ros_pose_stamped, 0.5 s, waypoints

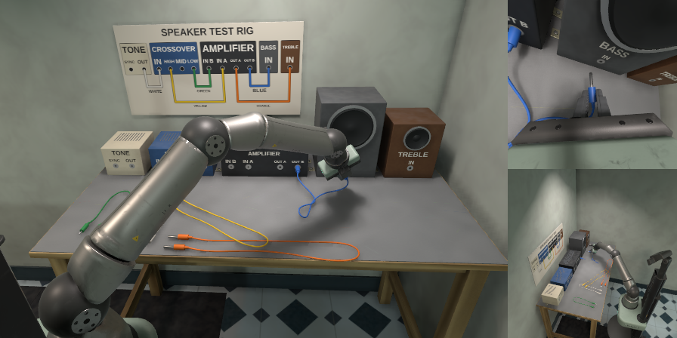R 571 -588 867, 57 -32 -76, 16 -86 48, 14. Base. Camera -379 -356 1431, 87 5 -49, 4 -100 -3
pose: {position: {x: 0.5711, y: -0.5878, z: 0.8666}, orientation: {x: 0.926, y: 0.148, z: 0.271, w: 0.218}}
gripper: {position: 0.0136}
base: {forward: 0.0000, left: 0.0000, turn_left: 0.000}

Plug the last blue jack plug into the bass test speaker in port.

pose: {position: {x: 0.5955, y: -0.6099, z: 0.8463}, orientation: {x: 0.923, y: 0.068, z: 0.244, w: 0.291}}
gripper: {position: 0.0000}
base: {forward: 0.0000, left: 0.0007, turn_left: 0.000}
